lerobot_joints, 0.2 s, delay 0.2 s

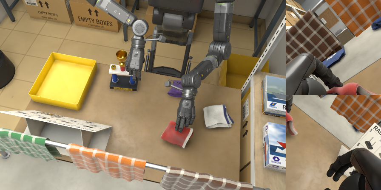R joints 108 31 -119 114 56 -64 95, 478 -96 223, 0 0 -100, 100 0 0, 21, tips 15 29 124, 24 65 125, 6 65 125, -10 40 66, -21 39 59. L joints 32 11 -30 79 -16 -42 41, 664 132 131, 55 1 -84, -84 0 -55, 3, tips 9 -32 124, 24 -47 125, 6 -52 127, -10 -43 56, -22 -42 51. Torso joints 391. Base. Camera 1177 70 1173, -53 -11 -84, -22 98 1
{"right_j1.pos": 108.4, "right_j2.pos": 31.4, "right_j3.pos": -118.5, "right_j4.pos": 113.8, "right_j5.pos": 56.5, "right_j6.pos": -63.9, "right_j7.pos": 94.6, "right_grip.pos": 22, "right_thumb_x.pos": 15.1, "right_thumb_y.pos": 29.0, "right_thumb_z.pos": 124.4, "right_index_x.pos": 23.7, "right_index_y.pos": 64.8, "right_index_z.pos": 125.4, "right_middle_x.pos": 6.2, "right_middle_y.pos": 64.6, "right_middle_z.pos": 125.4, "right_ring_x.pos": -9.7, "right_ring_y.pos": 40.0, "right_ring_z.pos": 66.0, "right_little_x.pos": -21.1, "right_little_y.pos": 38.9, "right_little_z.pos": 59.3, "left_j1.pos": 32.3, "left_j2.pos": 10.9, "left_j3.pos": -29.7, "left_j4.pos": 79.3, "left_j5.pos": -15.5, "left_j6.pos": -42.1, "left_j7.pos": 41.2, "left_grip.pos": 3, "left_thumb_x.pos": 8.7, "left_thumb_y.pos": -31.9, "left_thumb_z.pos": 124.1, "left_index_x.pos": 24.2, "left_index_y.pos": -46.9, "left_index_z.pos": 124.6, "left_middle_x.pos": 6.4, "left_middle_y.pos": -52.0, "left_middle_z.pos": 127.2, "left_ring_x.pos": -9.7, "left_ring_y.pos": -42.9, "left_ring_z.pos": 55.8, "left_little_x.pos": -21.7, "left_little_y.pos": -41.5, "left_little_z.pos": 51.1, "t1.pos": 391.3, "forward.pos": 0.0, "left.pos": 0.0, "turn_left.pos": 0.0}

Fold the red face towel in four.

{"right_j1.pos": 108.3, "right_j2.pos": 31.4, "right_j3.pos": -118.5, "right_j4.pos": 113.8, "right_j5.pos": 56.4, "right_j6.pos": -63.9, "right_j7.pos": 94.7, "right_grip.pos": 21, "right_thumb_x.pos": 15.0, "right_thumb_y.pos": 28.3, "right_thumb_z.pos": 124.6, "right_index_x.pos": 23.6, "right_index_y.pos": 65.3, "right_index_z.pos": 125.5, "right_middle_x.pos": 6.3, "right_middle_y.pos": 64.6, "right_middle_z.pos": 125.4, "right_ring_x.pos": -9.8, "right_ring_y.pos": 40.0, "right_ring_z.pos": 65.9, "right_little_x.pos": -20.9, "right_little_y.pos": 38.9, "right_little_z.pos": 58.4, "left_j1.pos": 26.8, "left_j2.pos": 12.4, "left_j3.pos": -30.8, "left_j4.pos": 83.0, "left_j5.pos": -23.9, "left_j6.pos": -38.8, "left_j7.pos": 48.7, "left_grip.pos": 0, "left_thumb_x.pos": 19.4, "left_thumb_y.pos": -66.7, "left_thumb_z.pos": 108.7, "left_index_x.pos": 17.7, "left_index_y.pos": -31.5, "left_index_z.pos": 116.8, "left_middle_x.pos": 4.5, "left_middle_y.pos": -32.4, "left_middle_z.pos": 115.7, "left_ring_x.pos": -9.8, "left_ring_y.pos": -43.2, "left_ring_z.pos": 55.6, "left_little_x.pos": -21.3, "left_little_y.pos": -41.7, "left_little_z.pos": 51.7, "t1.pos": 391.8, "forward.pos": -0.1, "left.pos": -0.2, "turn_left.pos": 0.0}
